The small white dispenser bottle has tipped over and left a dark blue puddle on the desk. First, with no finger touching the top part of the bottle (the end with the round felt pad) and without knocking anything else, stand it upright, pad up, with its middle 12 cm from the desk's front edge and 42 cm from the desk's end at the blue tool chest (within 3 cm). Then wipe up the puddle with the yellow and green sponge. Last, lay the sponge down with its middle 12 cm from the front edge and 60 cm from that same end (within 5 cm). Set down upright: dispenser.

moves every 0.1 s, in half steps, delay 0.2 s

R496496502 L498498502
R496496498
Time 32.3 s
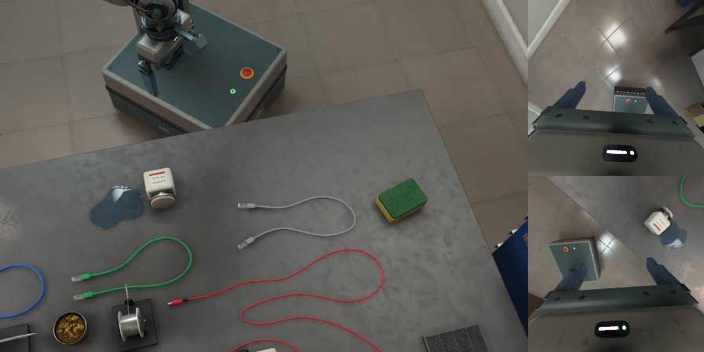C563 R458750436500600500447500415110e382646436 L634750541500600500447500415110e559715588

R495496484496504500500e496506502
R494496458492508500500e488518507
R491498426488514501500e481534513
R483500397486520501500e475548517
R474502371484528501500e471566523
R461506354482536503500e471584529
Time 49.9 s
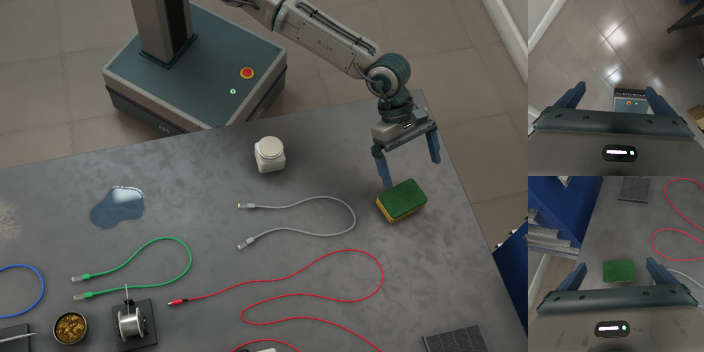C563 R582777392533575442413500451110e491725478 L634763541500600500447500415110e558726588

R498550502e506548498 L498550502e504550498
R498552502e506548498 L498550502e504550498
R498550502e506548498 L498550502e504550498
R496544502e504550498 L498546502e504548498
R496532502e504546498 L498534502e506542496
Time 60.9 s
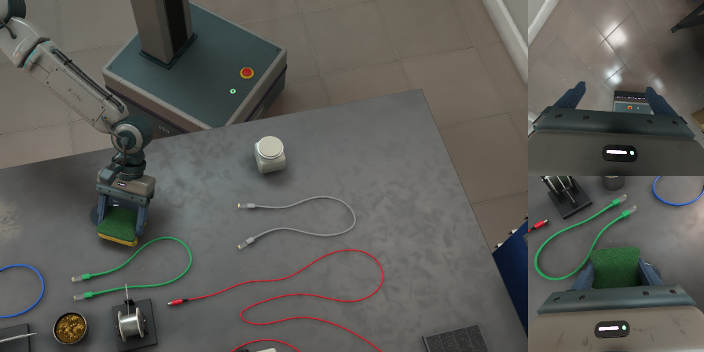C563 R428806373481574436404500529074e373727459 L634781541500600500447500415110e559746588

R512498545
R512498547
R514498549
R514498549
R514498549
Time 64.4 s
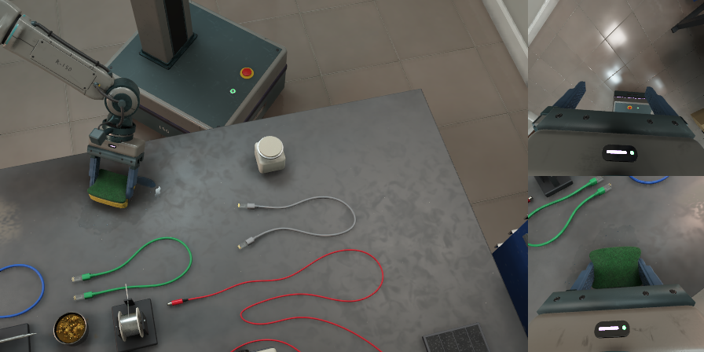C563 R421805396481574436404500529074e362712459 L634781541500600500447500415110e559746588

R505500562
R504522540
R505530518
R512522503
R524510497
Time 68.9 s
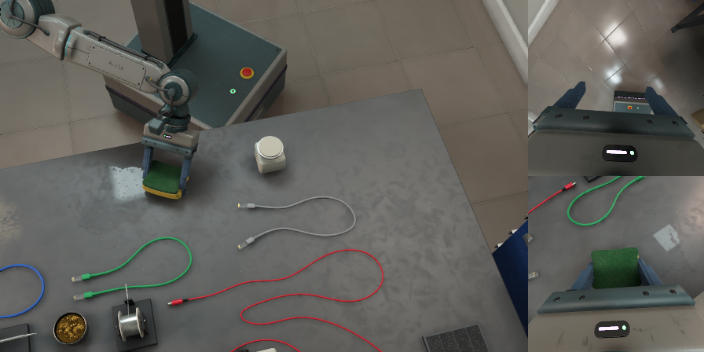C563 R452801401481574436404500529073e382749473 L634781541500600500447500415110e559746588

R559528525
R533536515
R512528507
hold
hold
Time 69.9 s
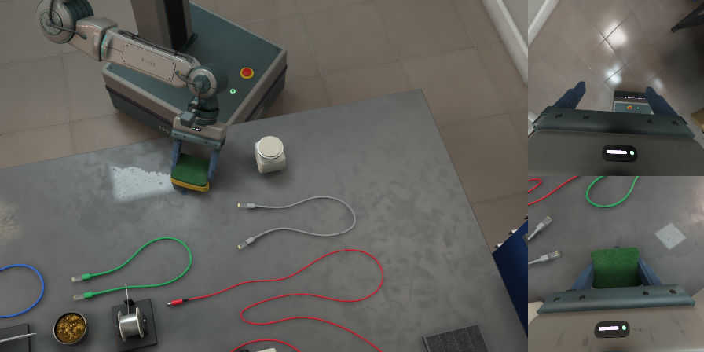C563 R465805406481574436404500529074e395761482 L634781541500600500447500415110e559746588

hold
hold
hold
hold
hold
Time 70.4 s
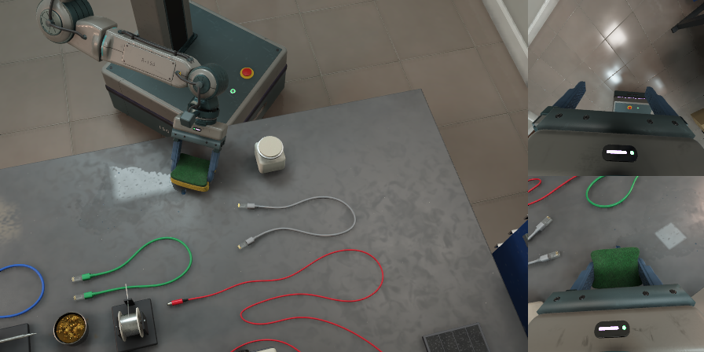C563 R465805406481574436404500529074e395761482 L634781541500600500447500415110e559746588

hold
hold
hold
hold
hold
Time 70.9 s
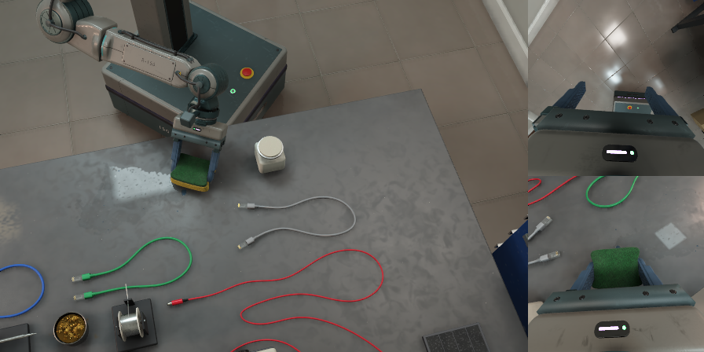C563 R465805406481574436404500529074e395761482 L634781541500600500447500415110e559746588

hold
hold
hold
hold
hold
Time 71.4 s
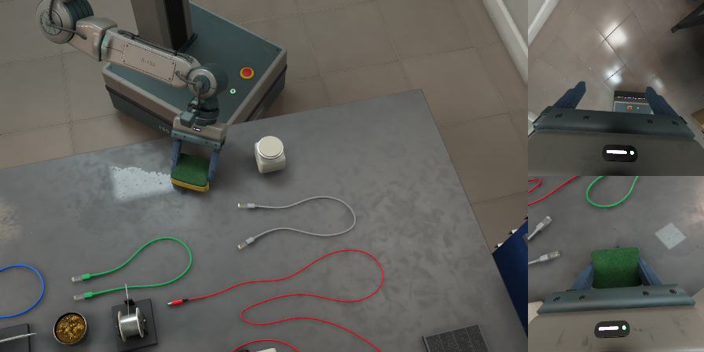C563 R465805406481574436404500529074e395761482 L634781541500600500447500415110e559746588

hold
hold
hold
hold
hold
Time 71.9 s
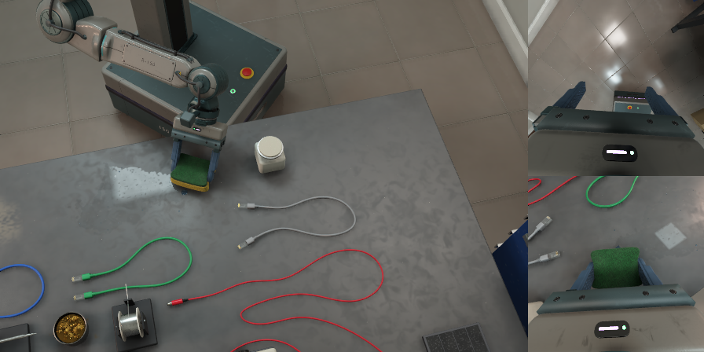C563 R465805406481574436404500529074e395761482 L634781541500600500447500415110e559746588

hold
hold
hold
hold
hold
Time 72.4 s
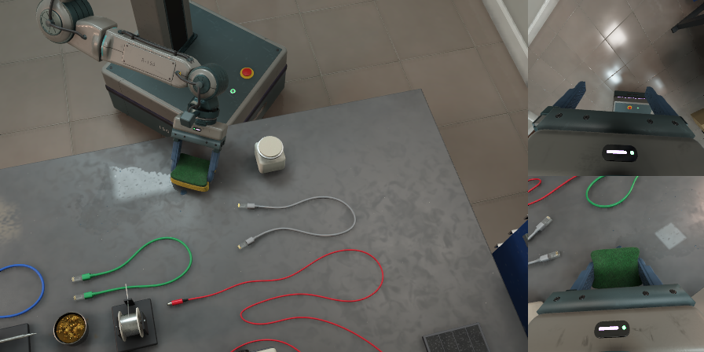C563 R465805406481574436404500529074e395761482 L634781541500600500447500415110e559746588

hold
hold
hold
hold
hold
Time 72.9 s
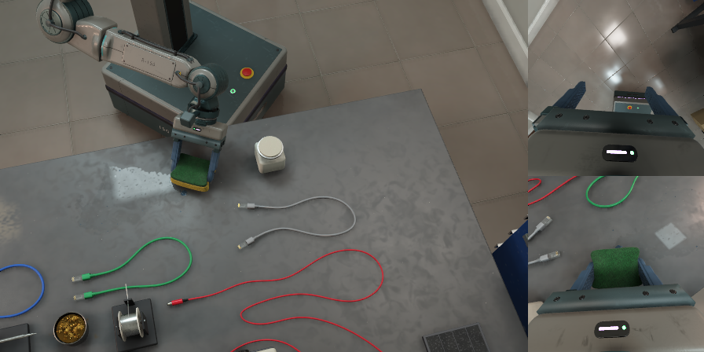C563 R465805406481574436404500529074e395761482 L634781541500600500447500415110e559746588

hold
hold
hold
hold
hold
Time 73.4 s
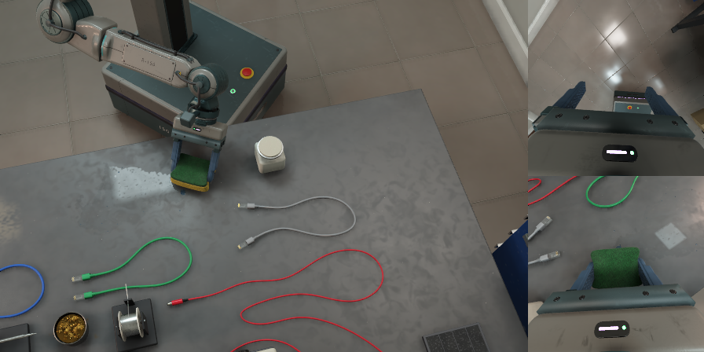C563 R465805406481574436404500529074e395761482 L634781541500600500447500415110e559746588

hold
hold
hold
hold
hold
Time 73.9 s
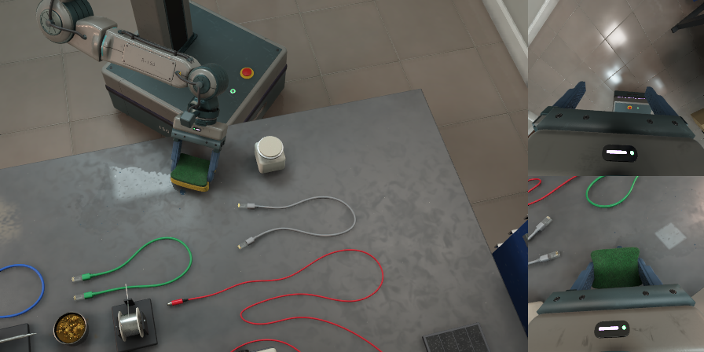C563 R465805406481574436404500529074e395761482 L634781541500600500447500415110e559746588

hold
hold
hold
hold
hold
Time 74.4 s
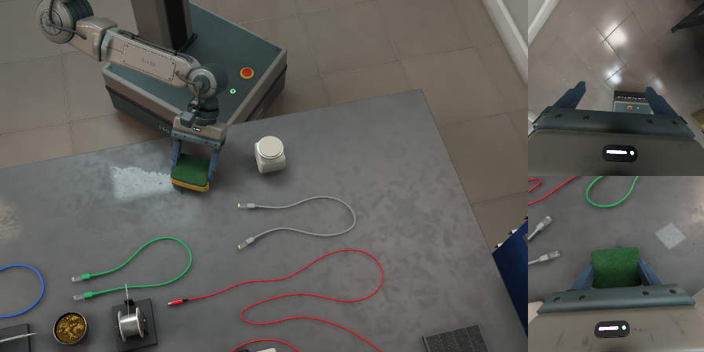C563 R465805406481574436404500529074e395761482 L634781541500600500447500415110e559746588

hold
hold
hold
hold
hold
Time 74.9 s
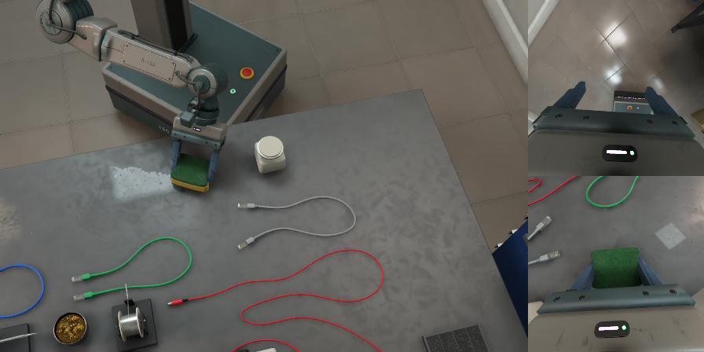C563 R465805406481574436404500529074e395761482 L634781541500600500447500415110e559746588

hold
hold
hold
hold
hold
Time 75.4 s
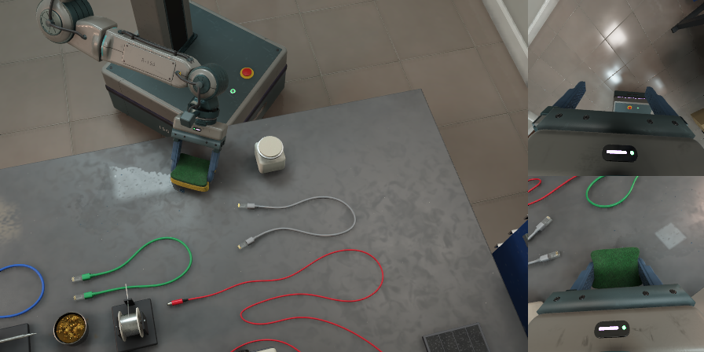C563 R465805406481574436404500529074e395761482 L634781541500600500447500415110e559746588

hold
hold
hold
hold
hold
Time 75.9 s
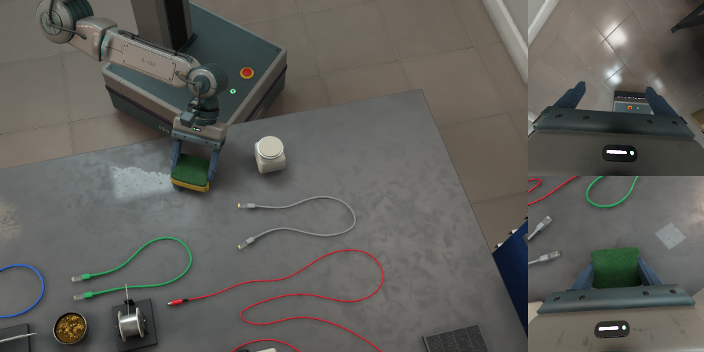C563 R465805406481574436404500529074e395761482 L634781541500600500447500415110e559746588

hold
hold
hold
hold
hold
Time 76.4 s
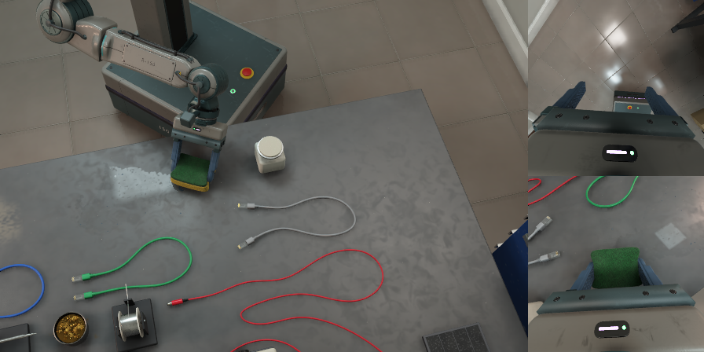C563 R465805406481574436404500529074e395761482 L634781541500600500447500415110e559746588

hold
hold
R498498502500500500536
hold
hold
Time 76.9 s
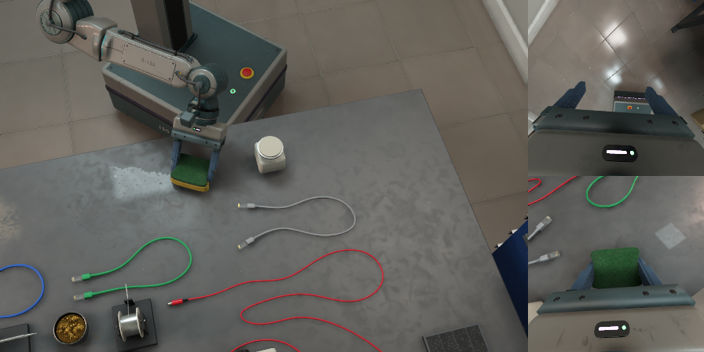C563 R465805406481574436404500529074e395761482 L634781541500600500447500415110e559746588

hold
hold
hold
R500496502
hold
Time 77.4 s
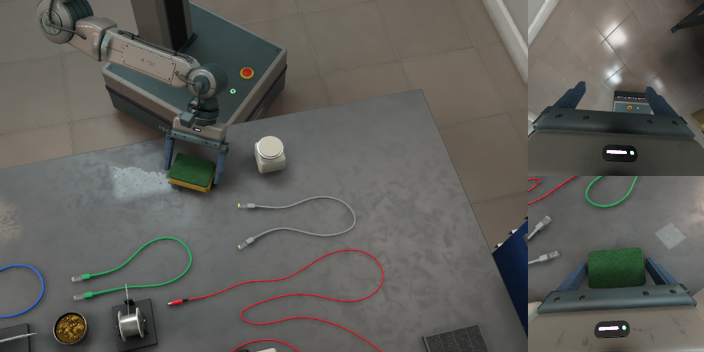C563 R465805406481575436404500529110e395761482 L634781541500600500447500415110e559746588

R500488502
R500470506
R502446510
R503418516
R505400518
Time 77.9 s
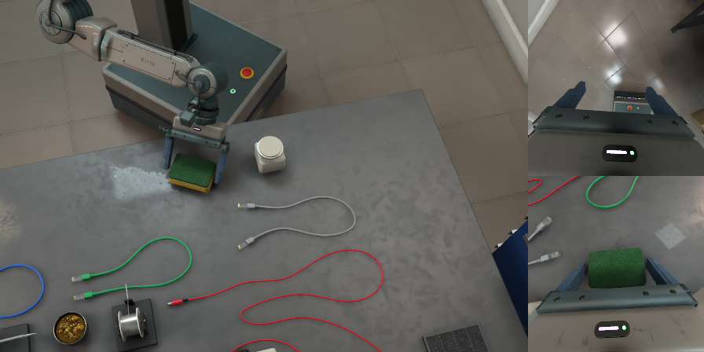C563 R465803406481575436404500529110e394760481 L634781541500600500447500415110e559746588

R505388520
R505392520
R503410516
R503436512
R500464508
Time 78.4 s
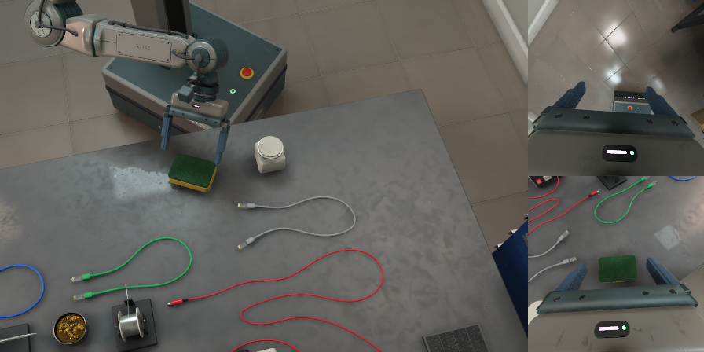C563 R466782409481575436404500529110e392754472 L634781541500600500447500415110e559746588

hold
hold
hold
hold
hold
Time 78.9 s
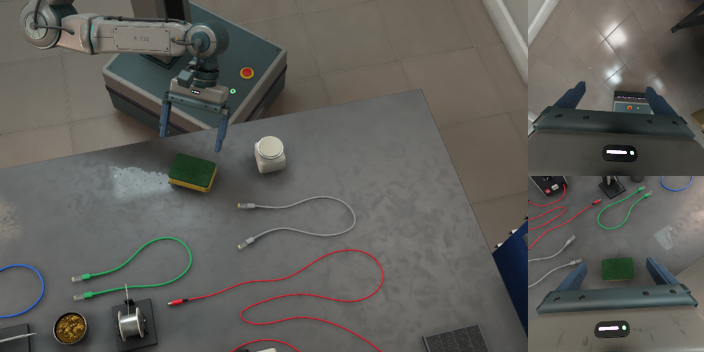C563 R467777410481575436404500529110e391752470 L634781541500600500447500415110e559746588

hold
hold
R500496502
hold
hold
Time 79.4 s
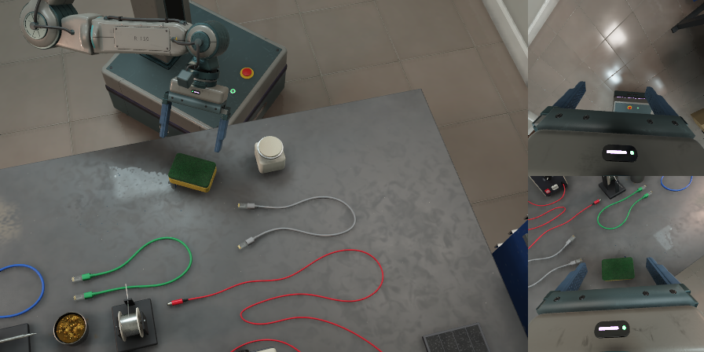C563 R467777410481574436404500529110e392752470 L634781541500600500447500415110e559746588

hold
hold
hold
hold
hold
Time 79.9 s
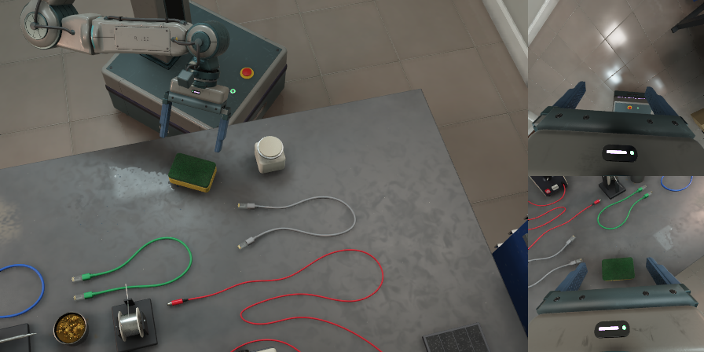C563 R467777410481575436404500529110e392752470 L634781541500600500447500415110e559746588

hold
hold
hold
hold
hold
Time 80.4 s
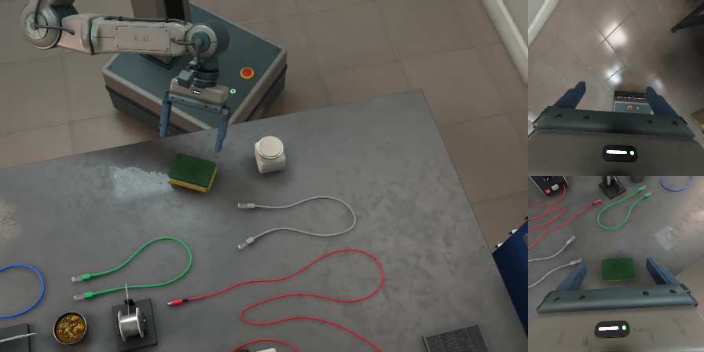C563 R467777410481575436404500529110e392752470 L634781541500600500447500415110e559746588

hold
hold
hold
hold
hold
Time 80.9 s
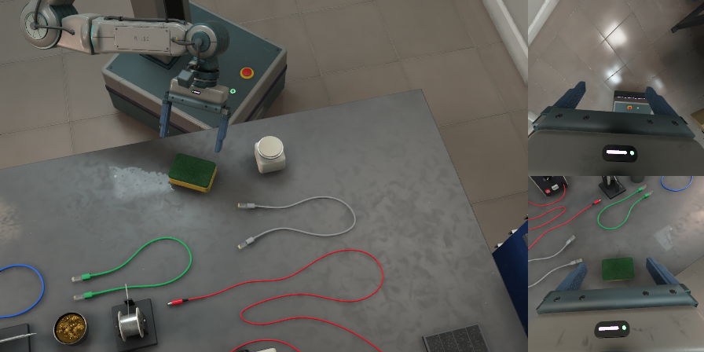C563 R467777410481575436404500529110e392752470 L634781541500600500447500415110e559746588

hold
hold
hold
hold
hold
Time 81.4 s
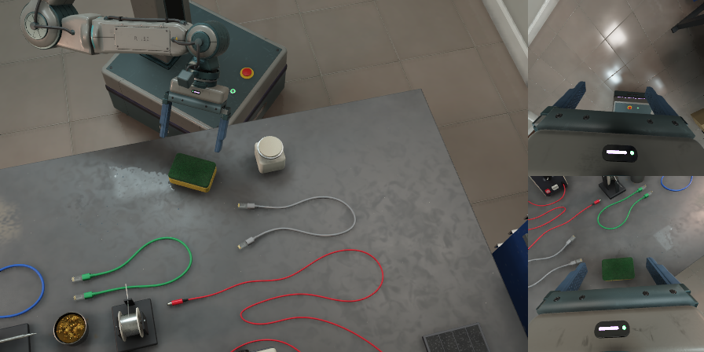C563 R467777410481575436404500529110e392752470 L634781541500600500447500415110e559746588

hold
hold
hold
hold
hold
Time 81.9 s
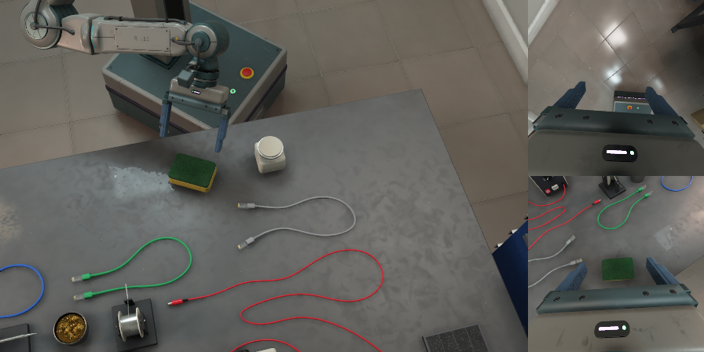C563 R467777410481575436404500529110e392752470 L634781541500600500447500415110e559746588

hold
hold
hold
hold
hold
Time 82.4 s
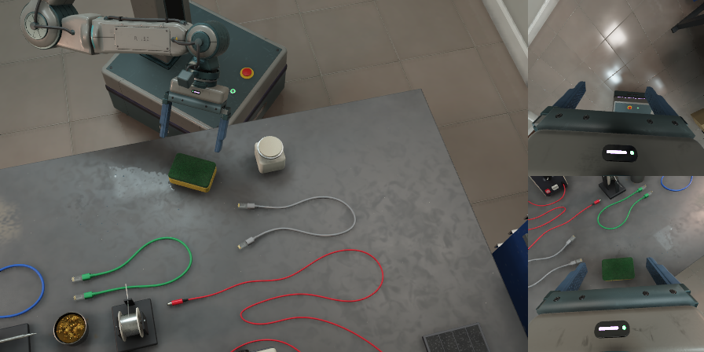C563 R467777410481575436404500529110e392752470 L634781541500600500447500415110e559746588

hold
hold
hold
hold
hold
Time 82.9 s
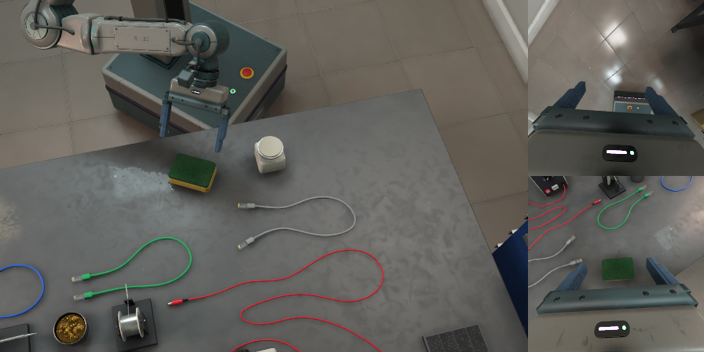C563 R467777410481575436404500529110e392752470 L634781541500600500447500415110e559746588

done
